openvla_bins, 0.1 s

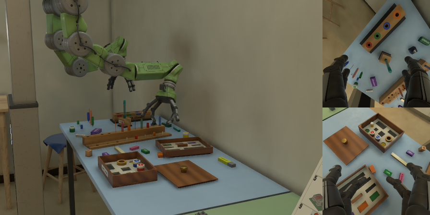R -5 52 1685, -24 90 -35, -94 -12 33, 126, tips 18 -86 140, 18 77 144, -18 32 147, -18 -32 147. L -234 -112 2196, -1 98 21, 91 9 -40, 126, tips 18 74 147, 18 -74 147, -18 -74 147, -18 74 147. Base. Camera 572, 1 -98 -21

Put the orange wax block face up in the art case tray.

128 128 127 131 133 128 255 128 125 127 128 130 127 128 128 128 128 128 128 128 128 128 128 128 128 255 128 128 128 128 128 128 128 128 128 128 128 128 128 128 128
